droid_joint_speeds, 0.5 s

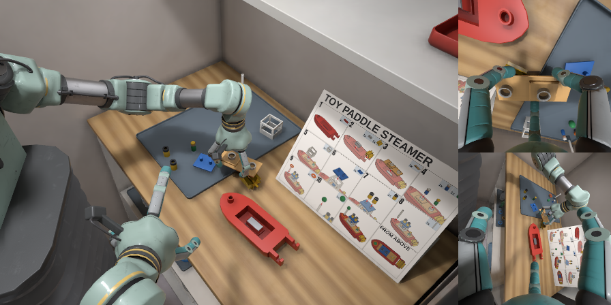R joints 50 43 -38 136 -112 79 -137, 368 -37 327, 7 84 -53, 96 8 26, 142, tips 0 -82 147, 71 41 147, -71 41 147. L joints 45 32 -37 85 100 -135 74, 539 284 77, 1 0 -100, -100 9 -1, 74, tips 0 41 147, 38 -22 146, -43 -25 147. Torso joints 485. Base. Camera 459 -405 881, 6 67 -74, 99 -11 -1

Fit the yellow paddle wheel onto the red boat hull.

[0.00, 0.00, 0.00, 0.00, 0.00, 0.00, 0.00, 0.00, 0.000, 0.000, 0.000, 0.000, 0.000, 0.000, 0.000, 0.000, 0.000, -0.14, 0.25, 0.26, -0.19, -0.13, 0.20, -0.26, 0.51, 0.000, 0.000, 0.000, 0.003, 0.001, 0.000, 0.000, 0.000, 0.000, 0.000, 0.000, 0.000, 0.000]
